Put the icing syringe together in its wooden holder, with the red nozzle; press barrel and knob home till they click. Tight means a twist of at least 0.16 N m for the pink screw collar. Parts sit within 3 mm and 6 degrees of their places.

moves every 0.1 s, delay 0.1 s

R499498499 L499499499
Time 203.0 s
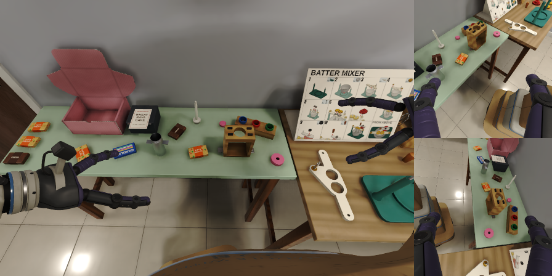C553 R581585322426563526517479596126t500426646i500574647e630501259 L457594297562563547564495423126t500575646i500426647e369566241

B502503498
R499499498 B508509494
L498499499 B515517488
B522526482
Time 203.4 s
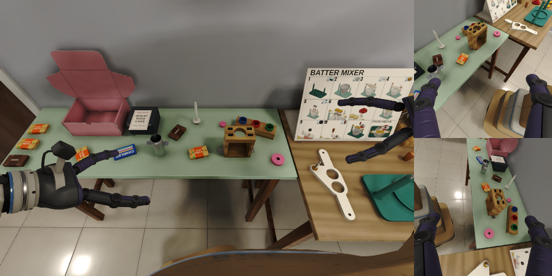C552 R580586323426562526517479596126t500426646i500574647e629501260 L456594298561563547564495423126t500575646i500426647e369566240

B529534477
B535540473
B538545469
B540547467
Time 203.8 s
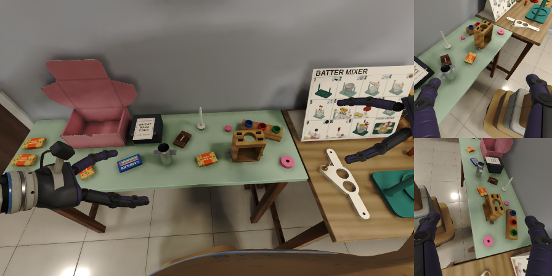C552 R580585323427563526517479596126t500426646i500574647e632501259 L457594298562563547564495423126t500575646i500426647e371566238

B543549466
B542548467
B540546468
B536541472
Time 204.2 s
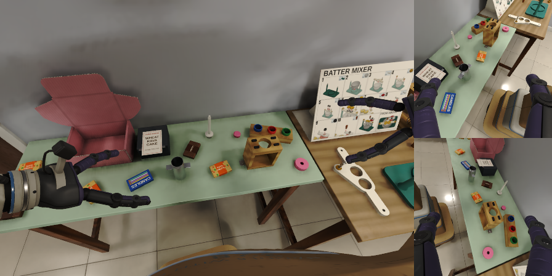C553 R581585323426563526517480596126t500426646i500574647e633501259 L457594298562563547564495423126t500575646i500426647e372566238

B532537475
B526530479
B519522485
B511513491
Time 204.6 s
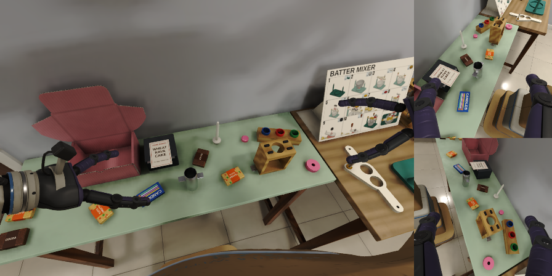C553 R581585322427563526517479596126t500426646i500574647e632501258 L458594297562563547564494423126t500575646i500426647e372566239

hold
hold
hold
hold
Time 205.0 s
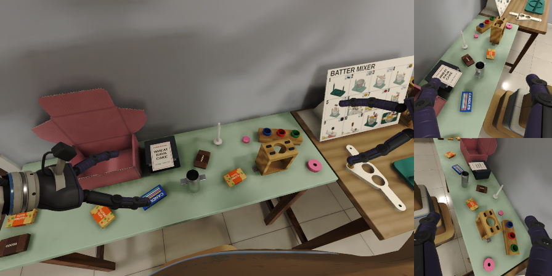C553 R581585322426562526517479596126t500426646i500574647e629501258 L457594297562563547564495423126t500575646i500426647e369566241

hold
hold
hold
hold
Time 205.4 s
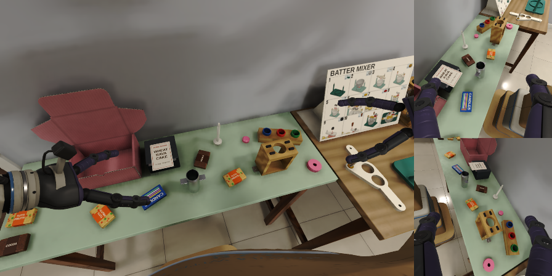C553 R581586322426563526517480596126t500426646i500574647e630501259 L457594297562563547564495423126t500575646i500426647e369566241

hold
Re506510493
Re511518486
Re511521486
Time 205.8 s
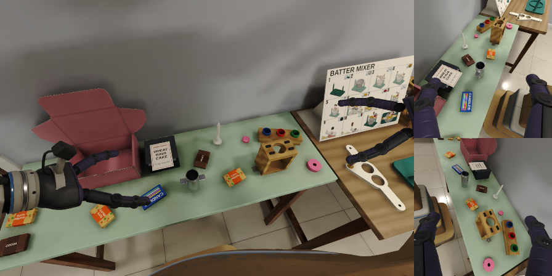C553 R581586322426562526517479596126t500426646i500574647e631502257 L457594297562563547564495423126t500575646i500426647e369566241

Re510520487
Re509521490
Re508521492
Re507521493
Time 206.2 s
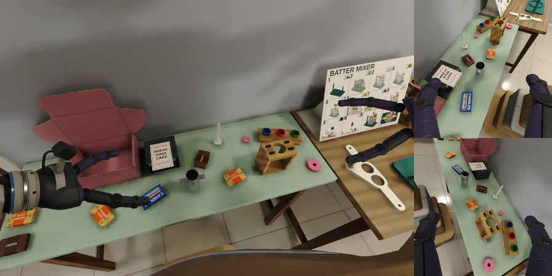C553 R581586322426562526517479596126t500426646i500574647e635512251 L457594297562563547564495423126t500575646i500426647e369566241

Re506522494
Re505522496
R497500499501499499500t500507500i500493500e504520499
R489503502505496496500t500512500i500488500e502514507
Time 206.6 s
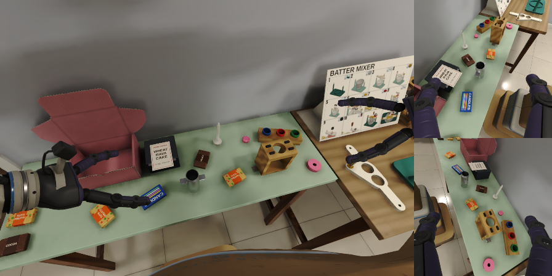C553 R581586323426562526517479596126t500426646i500573647e638521248 L457594297562563547564495423126t500575646i500426647e369566241

R478507505510491492500t500511500i500489500e502508515
R468512507515487488500t500509499i500490499e501509524
R461516508518484485500t500506500i500489500e501514531
R458518508519482484500t500505500i500489500
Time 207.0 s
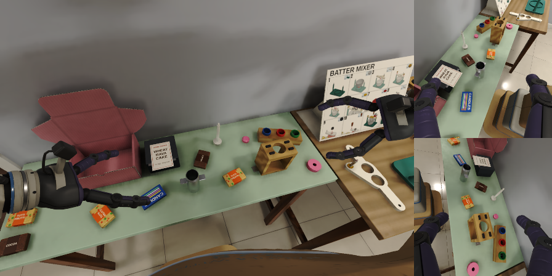C552 R570591326431568526497461592102t500440646i500559647e639526254 L457594298562563547564495423126t500575646i500426647e369566241

R457518506519481484500t500506500i500488500
R457518504518480484500t500507500i500489500
R456519503518479483500t500508500i500489500
R457519501517479484500t500508500i500495500
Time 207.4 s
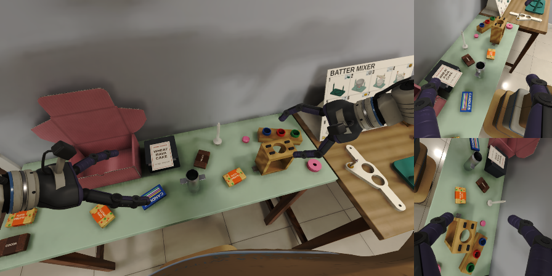C553 R552600329441576527460443572080t500448646i500545647e637535273 L457594297561563547564495423126t500575646i500426647e369566241

R457519500516479483500t500508500i500495500
R457519498515478483500t500508500i500496500e456528558
R457519497515477483500t500508500i500496500e448523555
R457520495514477483500t500502500i500491499e441517551
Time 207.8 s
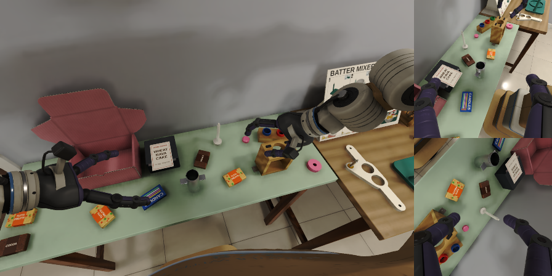C553 R533609329451583528426444538064t500458646i500539647e623550297 L457594297561563547564495423126t500575646i500426647e369566241

R457521493512477483500t500513498i500475495e435507546
R457521491511476483500t500507499i500492499e431495540
R459520490511476483500t500501500i500507501e430487533
R460521488510475483500t500495501e426481525
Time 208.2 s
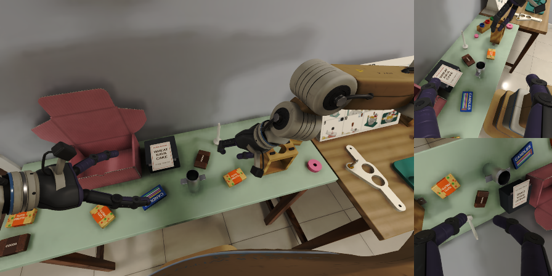C553 R514619326462588527408462497039t500468645i500524645e596553317 L457594297561563547564495423126t500575646i500426647e369566240

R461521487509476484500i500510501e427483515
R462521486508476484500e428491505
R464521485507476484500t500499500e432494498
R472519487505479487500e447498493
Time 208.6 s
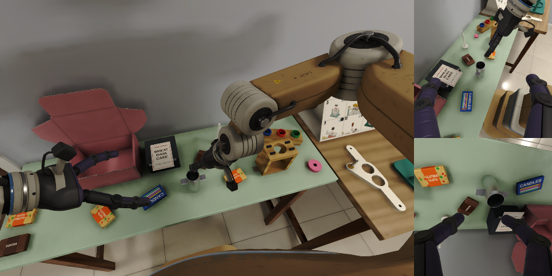C553 R498630321475593528410488458057t500463646i500536646e564547324 L457594297562563547564495423126t500575646i500426647e370566240

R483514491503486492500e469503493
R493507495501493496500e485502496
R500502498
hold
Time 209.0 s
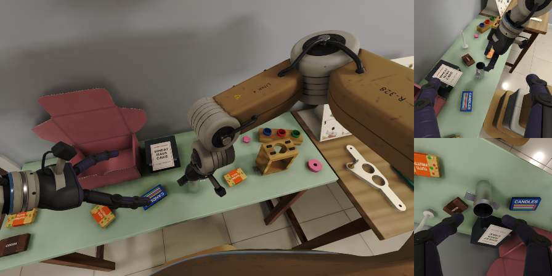C553 R491635318481594528418500442057t500463646i500537646e548546321 L458594297562563547564495423126t500575646i500426647e370566241

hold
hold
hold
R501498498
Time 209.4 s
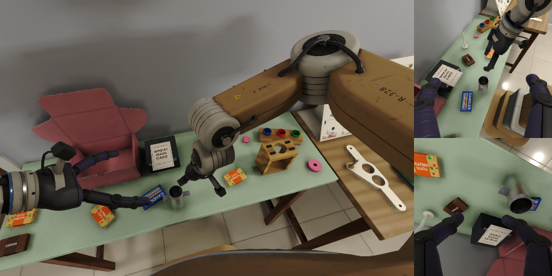C553 R491635318481594527418500443057t500463646i500537646e548546321 L457594297562563547564495423126t500575646i500426647e370566241

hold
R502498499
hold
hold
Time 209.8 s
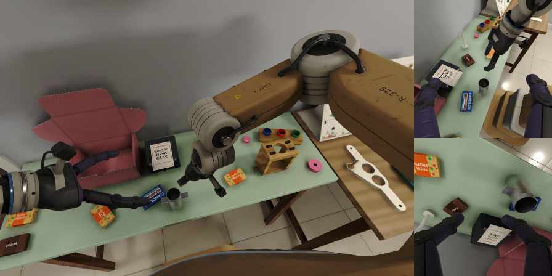C553 R491635318480594527418500443057t500463646i500537646e548546321 L457594297562563547564495423126t500575646i500426647e370566241

R500499498501499500500 L501498500499499500500
R496499494501496500500 L497498501493492497500
R492499489500493501500 L493498503486485494500
R486499484501489502500 L489498504479477490500
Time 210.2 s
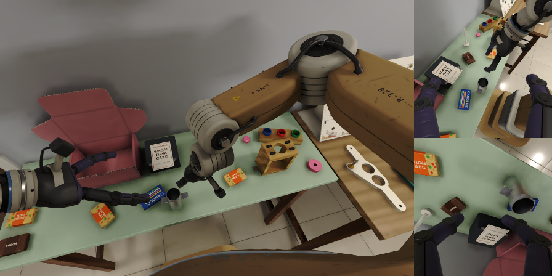C553 R490635317479594527421500439057t500463646i500537646e547546321 L456594298560565547570487430126t500575646i500426647e370565241

R482500480502486502500 L487497506475471488500
R481502479502485502500 L486496507474467488500e497477512
R481503480502486502500 L486496507475466488500e497470512
R486505484501488502500 L485497507476465488500e496472509
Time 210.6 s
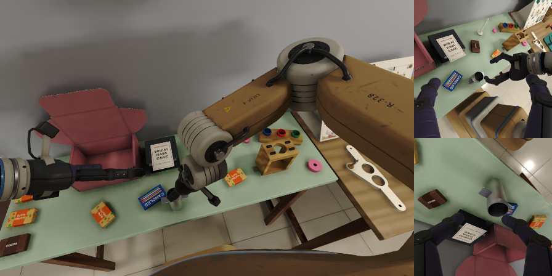C553 R481636309472593525435500424057t500463646i500537646e542548319 L450594301551572547586454476126t500575646i500426647e369559245

R492507489501491501500 L485497507476464487500e498474508
R497504494501495501500 L485496507478463487500e499474507
L486496507480464488500e502476508
L486497507480462488500e502476508
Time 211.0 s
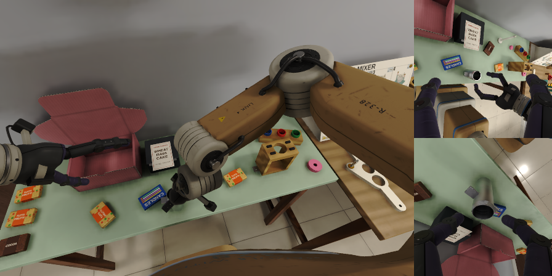C553 R478638305468592523443500418057t500463646i500537646e540550318 L442593304541579546570441540126t500575646i500426647e368546248

L486497507481462488500e502476507
Re501502500 L485497507482461488500e503475506
L486496507484461489500e503477506
L485496507486460489500e506477506
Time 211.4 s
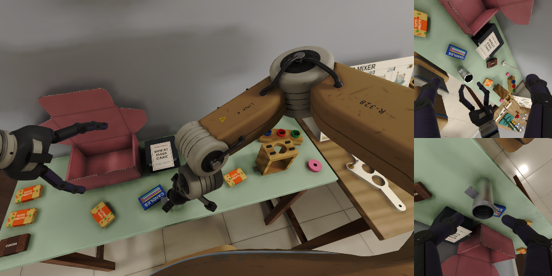C553 R478639305468592522443500418057t500463646i500537646e540551318 L435592308530585543522450584126t500575646i500426647e369536251

L485497507487459490500e506480507
L486497507487458490500e507479508
L486497507489458490500e507481507
L486497507491459490500e508482506
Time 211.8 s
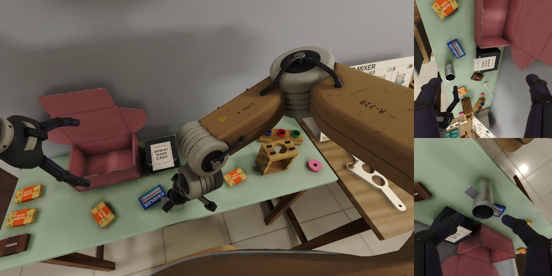C553 R478639305468592522443500418057t500463646i500537646e540551318 L427592311518590541459469586126t500575646i500426647e371526253

L486497506492458490500e509482506
L485496507493457491500e511483508
L486497507494457492500e512483509
L486497507496457492500e512483508
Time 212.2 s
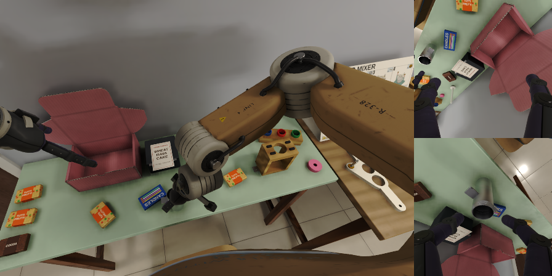C553 R478639305468592522443500418057t500463646i500537646e540551318 L420591314506593537412487546126t500575646i500426647e375518255

L486497507497458492500e512485507
L488497505498465493500e510491507
L491497504499472495500e508493506
L496498502500485498500
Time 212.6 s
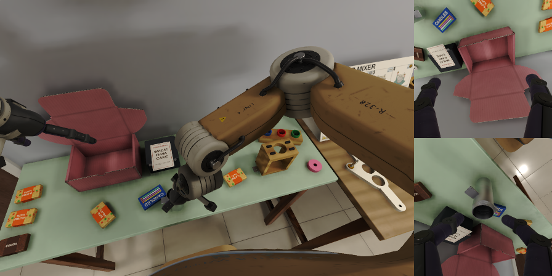C553 R478639304468592522443500418057t500463646i500537646e540551318 L413591317496594534400499490126t500575646i500426647e379512258

hold
hold
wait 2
L502497498
L503496498
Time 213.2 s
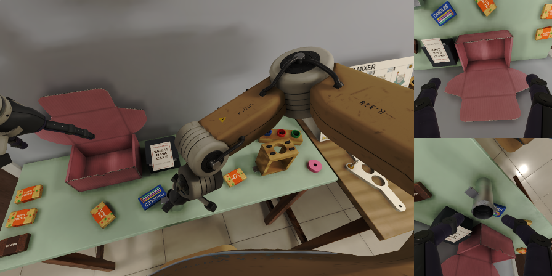C553 R478639304468592522443500418057t500463646i500537646e540551318 L412591318494594533402500482126t500575646i500426647e380511259

hold
hold
hold
R498505501
R496512502
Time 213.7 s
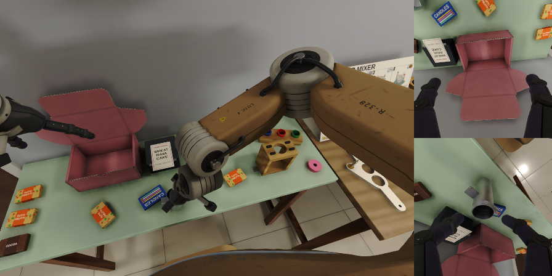C553 R478639304468592522443500418057t500463646i500537646e540551318 L412590318494594533402500482126t500575646i500426647e380510259

R496514503
R496515503t500505500i500495500e497507497
R496514503
R496511503t500505500i500495500
